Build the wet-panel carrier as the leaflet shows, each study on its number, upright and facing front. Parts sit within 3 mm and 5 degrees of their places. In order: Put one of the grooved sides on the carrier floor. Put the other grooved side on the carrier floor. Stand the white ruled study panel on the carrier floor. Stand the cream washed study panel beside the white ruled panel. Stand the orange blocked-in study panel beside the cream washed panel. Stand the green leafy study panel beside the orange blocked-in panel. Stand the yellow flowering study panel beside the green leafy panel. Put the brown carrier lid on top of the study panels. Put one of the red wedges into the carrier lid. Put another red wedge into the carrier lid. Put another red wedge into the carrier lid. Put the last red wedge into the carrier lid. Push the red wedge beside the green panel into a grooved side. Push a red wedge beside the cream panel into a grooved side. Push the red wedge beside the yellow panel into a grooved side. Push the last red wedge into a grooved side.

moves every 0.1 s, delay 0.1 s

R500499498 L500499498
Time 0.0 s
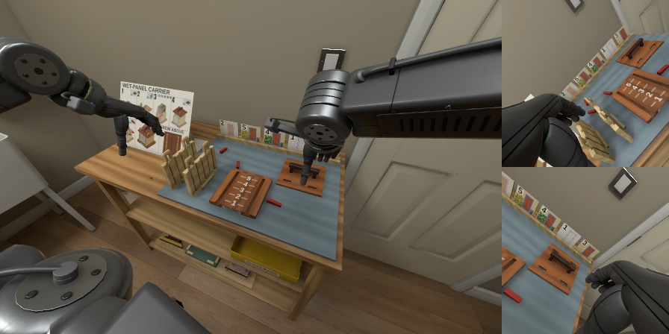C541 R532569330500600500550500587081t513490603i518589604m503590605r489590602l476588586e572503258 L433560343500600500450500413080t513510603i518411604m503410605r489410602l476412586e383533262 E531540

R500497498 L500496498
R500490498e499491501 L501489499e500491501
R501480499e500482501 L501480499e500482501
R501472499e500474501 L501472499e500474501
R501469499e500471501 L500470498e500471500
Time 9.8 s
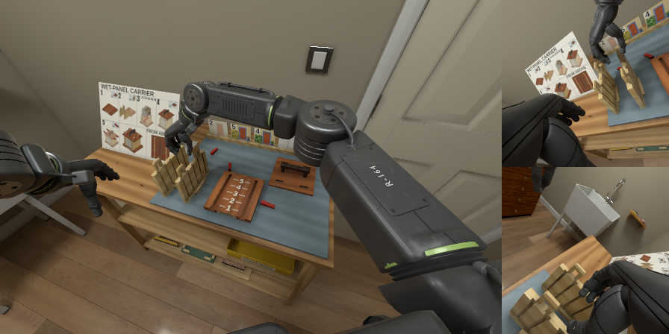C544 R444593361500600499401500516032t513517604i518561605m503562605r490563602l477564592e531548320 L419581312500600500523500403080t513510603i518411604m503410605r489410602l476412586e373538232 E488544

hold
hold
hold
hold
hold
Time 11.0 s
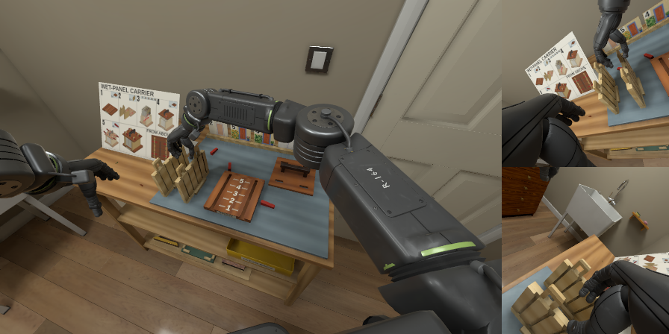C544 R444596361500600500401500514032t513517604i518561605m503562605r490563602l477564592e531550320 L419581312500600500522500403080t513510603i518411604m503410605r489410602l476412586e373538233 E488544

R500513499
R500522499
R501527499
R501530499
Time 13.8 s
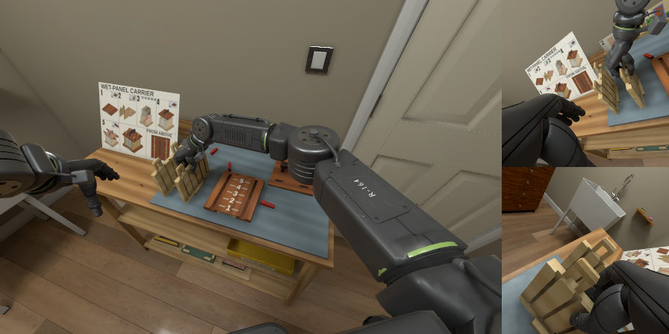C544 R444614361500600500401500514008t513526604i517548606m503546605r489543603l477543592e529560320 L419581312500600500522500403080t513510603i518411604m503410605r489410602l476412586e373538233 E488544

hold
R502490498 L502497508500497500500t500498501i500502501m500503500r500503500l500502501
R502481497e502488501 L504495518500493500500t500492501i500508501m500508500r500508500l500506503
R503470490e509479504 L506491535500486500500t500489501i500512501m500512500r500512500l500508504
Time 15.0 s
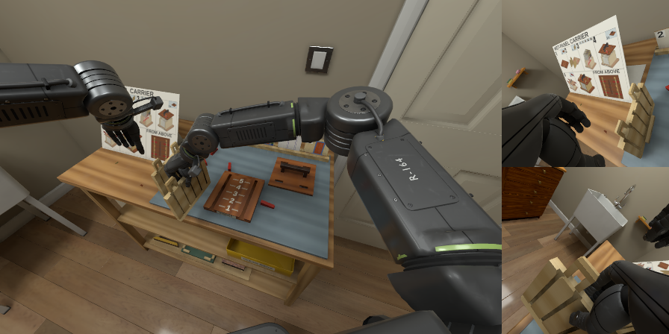C544 R450603332500600501401499514008t514526604i517548606m503546605r489542602l477542592e545540321 L422578353501600499572499430031t513479603i518437605m503435605r490436602l477434592e401518272 E488544

R513500433 L508525564502474501500t500502501i500501500m500500501l500502500
R514507440499499500500 L508533554502478501500t501485497i500508498m500502499
R514515452500499500500 L506539541502482500500t500501500i500499500m500501500
R512521472 L504540525i500499501m500502500
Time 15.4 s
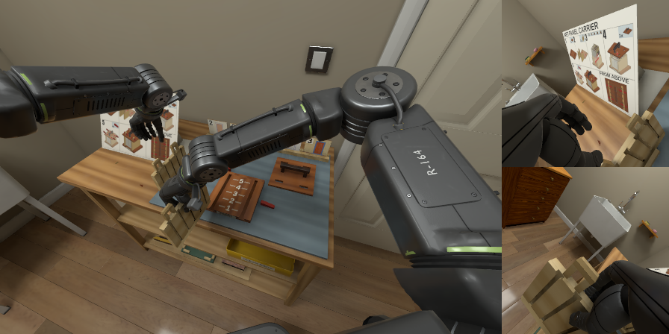C544 R454604313499600500401499513008t514525605i517548606m503545605r489542602l477542592e547535320 L424587372500600499587499451022t513475603i518442604m503438605r490437602l477436592e418529289 E488544

R508523489 L502535512501494500500i500496501
R505517499 L501523504
Rt498524490m500496498 L500512500
hold
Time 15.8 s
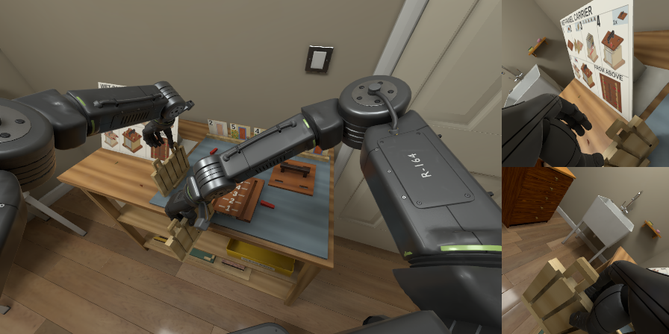C544 R456611311499600500401499513008t513525605i517548606m503546605r489542602l477542592e548539321 L425596375501600500590499456032t513483604i518439605m503438605r490437602l477436592e422536293 E488544

hold
hold
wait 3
R499500498 L499499498
hold
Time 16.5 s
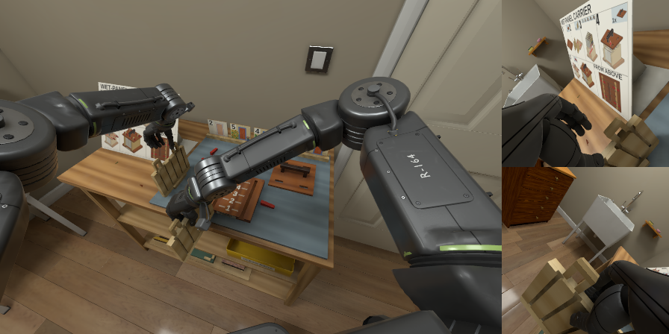C544 R456611311499600500401499513008t513525604i517548606m503546605r489542603l477542592e548539321 L425597375501600500590499455032t513483604i518439605m503438605r490437602l477436592e422536293 E488544

hold
R500499499
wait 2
R501499500500499500500
R501499502499497501500
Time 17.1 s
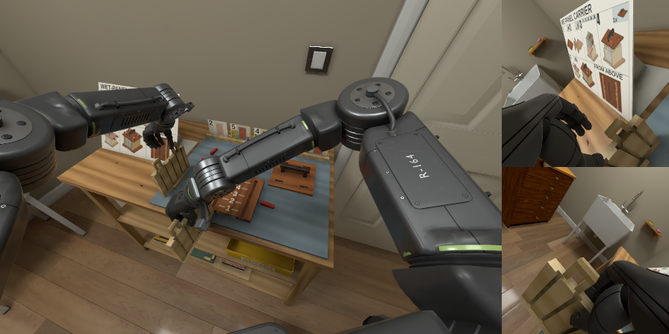C544 R456611311499600500401499512008t513525604i517548606m503546605r489542603l477542592e548539321 L424597375501600500590499455032t513483604i518439605m503438605r490437602l477436592e422536293 E488544

R502499504499497502500
R502499506
R503500506499499501500e504499500
R503500506e503499500
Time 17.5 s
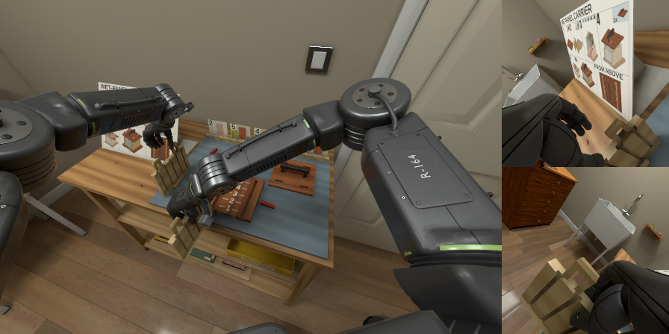C544 R456611313497600499401497510008t513525604i517548606m503546605r489542603l477542592e549540321 L424597375501600500590499455032t513483604i518439605m503438605r490437602l477436592e422536293 E488544

R503501506e502499500
R503501506e501500500
R503501506501500500500
R503501506t498524491m501497499
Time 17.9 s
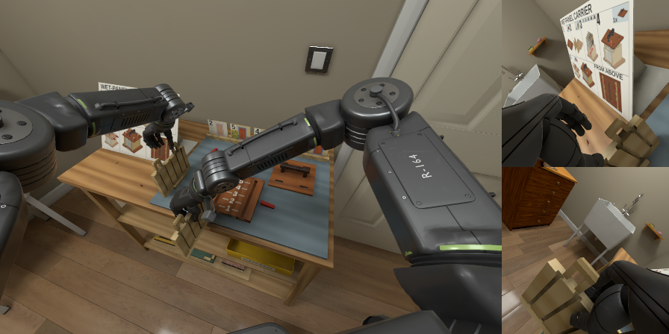C544 R457612315497600499400497510008t513525604i517548606m503546605r489542603l477542592e550539321 L424597375501600500590499455032t513483604i518439605m503438605r490437602l477436592e422536293 E488544

R503500506
R503500506
R503500505
R502500504501500500500
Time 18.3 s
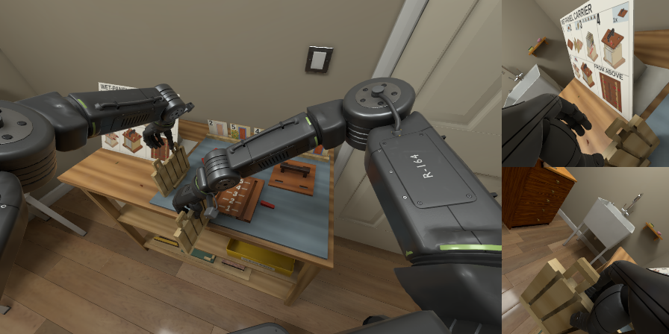C544 R457612317497600499400497509009t513525605i517547606m504546605r489543603l477542592e550539321 L424597375501600500590500455032t513483604i518439605m503438605r490437602l477436592e422536293 E488544

hold
hold
hold
hold
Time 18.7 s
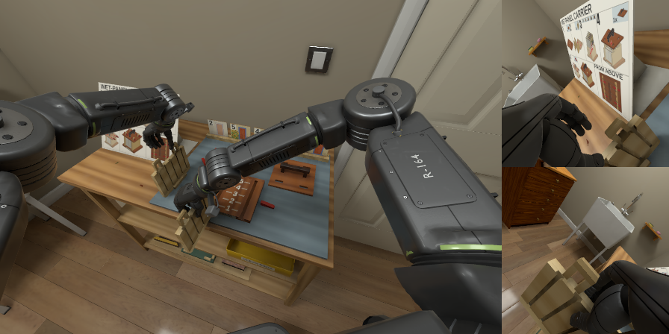C544 R458612318497600500400497510009t513525605i517547606m504546605r489543603l477542592e551540321 L424597375501600500590499455032t513483604i518439605m503438605r490437602l477436592e422536293 E488544

R503500504t499528488i499481491m500495498r502494497
R505501511501500500500t501536481i499476487m500492496r502493497
R508501520t501537480
R510501527t501539480i497474487m500491496l500498500
R511500532
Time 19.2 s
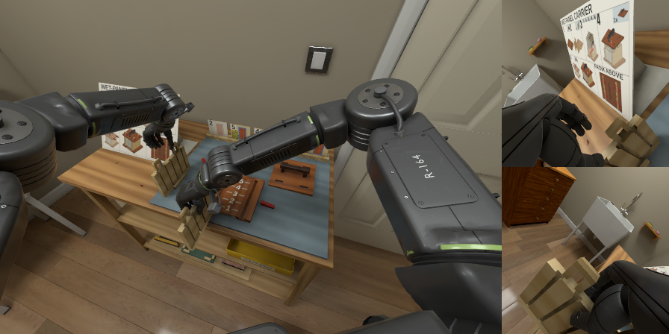C544 R459612322497600500400497509008t513526604i518547606m503546605r490543603l477542592e553540322 L424597375501600500590500455032t513483604i518439605m503438605r490437602l477436592e422536293 E488544

R512501534i498474486
R512501534l501498499
R512501534
R512501534e506512501
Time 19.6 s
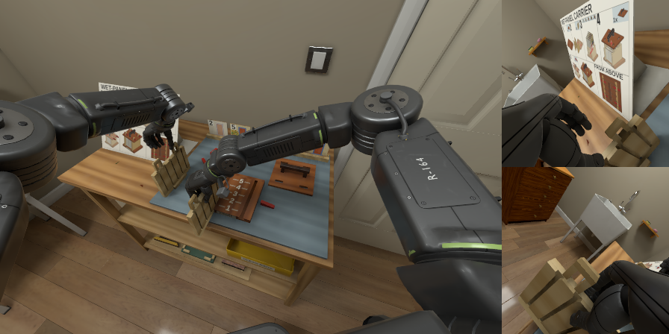C544 R462612333497600500400497509008t513525605i518547606m503545605r490542603l477541592e556544322 L424597375501600500590500455032t513483604i518439605m503438605r490437602l477436592e422536293 E488544

R512501534e505513501
R513501534
R512501533501500500500
R511501529
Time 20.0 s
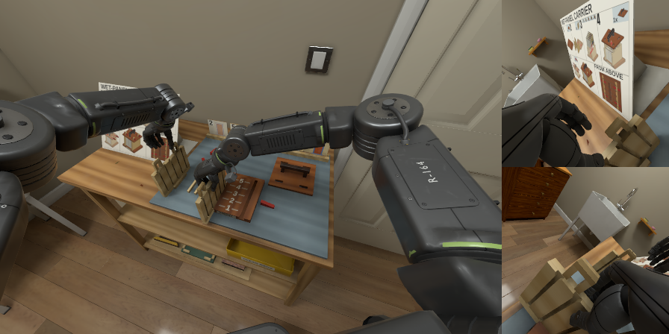C544 R465612342497600500400497510008t513525605i518547606m503545605r490542603l477540592e558546322 L424597375501600500590500455032t513483604i518439605m503438605r490437602l477436592e422536293 E488544

R509501523
R507501516
R505501512
R504501509t501539479i498474486l499500500
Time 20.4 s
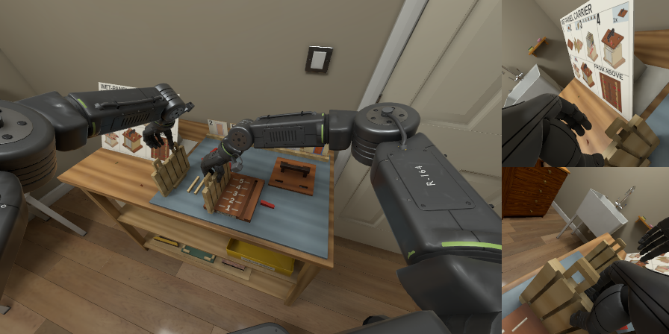C544 R468612351497600501401497510008t513526605i518547606m503545605r490542603l477540592e559550322 L424597375500600500590500455032t513483604i518439605m503438605r490437602l477436592e422536293 E488544

R503501508
hold
R502501503
hold
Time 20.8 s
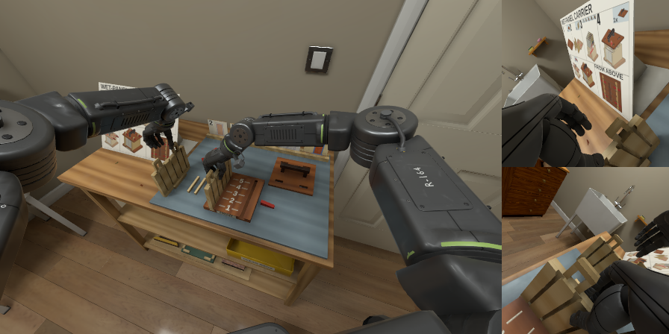C544 R469612353497600501401497510008t513526605i518547606m503545605r490542603l476541592e559551323 L424597375501600500590500455032t513483604i518439605m503438605r490437602l477436592e422536293 E488544

hold
Ri498473485l501499500
hold
R500499499
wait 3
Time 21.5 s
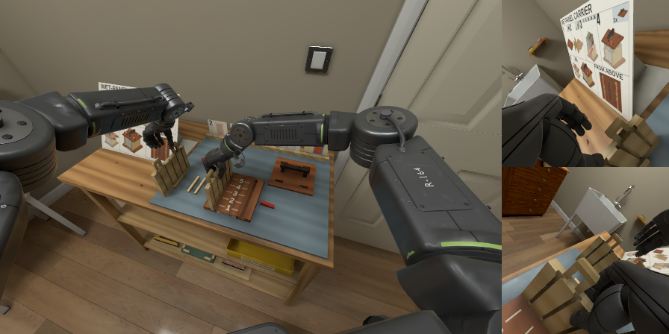C544 R469612354497600501401497510008t513526605i518547606m503545605r490542603l476540592e559551322 L424597375500600500590500455032t513483604i518439605m503438605r490437602l477436592e422536293 E488544

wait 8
Rt500533485i498478489m501493497r501495497l501500500
Rt499513496i499491497m501497499r500498499
Rt500499500i500501500m500501500r500501500l500501500
Rt500499500r500501500l499502500
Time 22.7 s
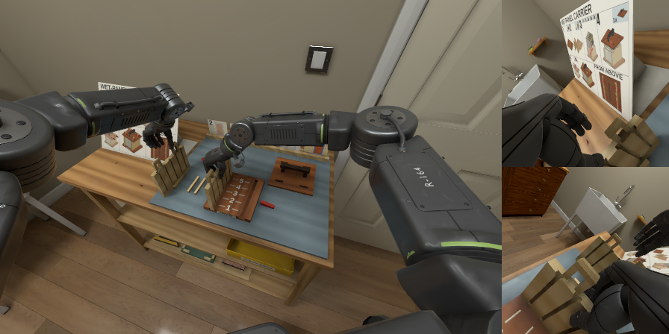C544 R469612353497600501401497510009t513525605i517547606m503545606r489543603l477541592e559551322 L424597375500600500590500455032t513483604i518439605m503438605r490437602l477436592e422536293 E488544

Rt500499500i500502500m499502500r500502500l500502500
Rt500499500i500502500m500503500r500503500l500503500
Rt500496499i500506499m500506499r500506500l500506500
Rt500492499i500511499m500511500r501511500l500518500
